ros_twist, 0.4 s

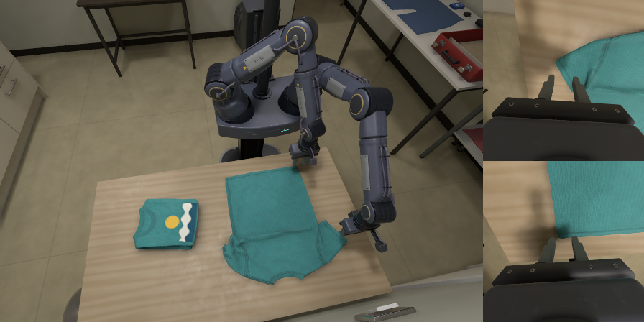R 317 96 82, 0 0 -100, 0 -100 0, 32. L 645 179 91, 0 1 -100, 0 -100 -1, 36. Base. Camera 803 -265 969, -51 11 -85, 19 98 1

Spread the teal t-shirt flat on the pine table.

right_twist: {linear: {x: -0.003, y: -0.001, z: -0.080}, angular: {x: 0.02, y: 0.00, z: 0.02}}
right_gripper: {position: 0.032}
left_twist: {linear: {x: 0.007, y: 0.000, z: -0.092}, angular: {x: -0.02, y: 0.01, z: 0.00}}
left_gripper: {position: 0.036}
cmd_vel: {linear: {x: 0.000, y: 0.000}, angular: {z: 0.000}}
